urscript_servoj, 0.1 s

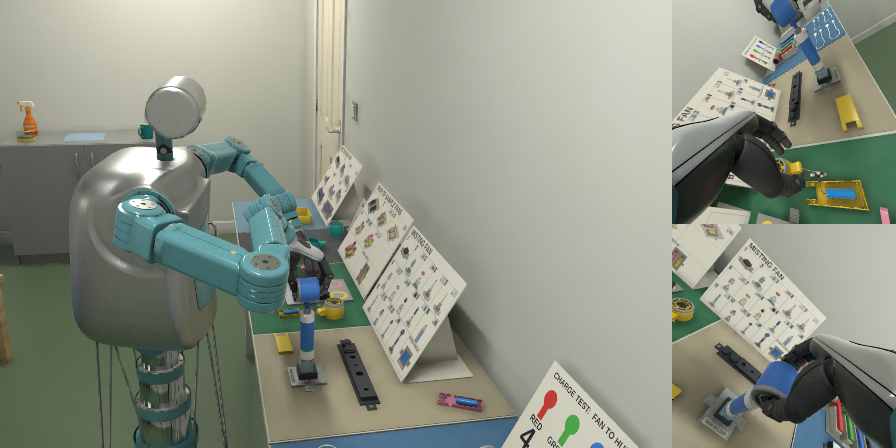R joints 82 32 -81 135 46 -98 85, 388 -68 251, 0 0 -100, 98 18 0, 46, tips 15 16 124, 24 77 125, 6 78 125. L joints 73 80 -98 130 57 -35 16, 361 250 133, 0 0 -100, -70 71 0, 43, tips 16 -18 124, 24 -75 125, 6 -75 125. Torso joints 362. Base. Camera 440 -1494 920, 1 94 -34, 100 0 2
servoj([1.4329, 0.5621, -1.4136, 2.3572, 0.8113, -1.7072, 1.4861]) # right
rq_move(132) # right
set_thumb([0.015, 0.016, 0.124]) # right
set_index([0.024, 0.077, 0.125]) # right
set_middle([0.006, 0.078, 0.125]) # right
servoj([1.2819, 1.3909, -1.7029, 2.2770, 1.0023, -0.6082, 0.2756]) # left
rq_move(142) # left
set_thumb([0.016, -0.018, 0.124]) # left
set_index([0.024, -0.075, 0.125]) # left
set_middle([0.006, -0.075, 0.125]) # left
set_torso([0.362])
set_base([0.000, 0.000, 0.0000])

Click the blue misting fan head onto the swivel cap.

servoj([1.4243, 0.5648, -1.4216, 2.3562, 0.7976, -1.7002, 1.4850]) # right
rq_move(171) # right
set_thumb([0.017, 0.045, 0.117]) # right
set_index([0.023, 0.062, 0.122]) # right
set_middle([0.006, 0.063, 0.121]) # right
rq_move(140) # left
set_thumb([0.016, -0.017, 0.124]) # left
set_middle([0.006, -0.076, 0.125]) # left
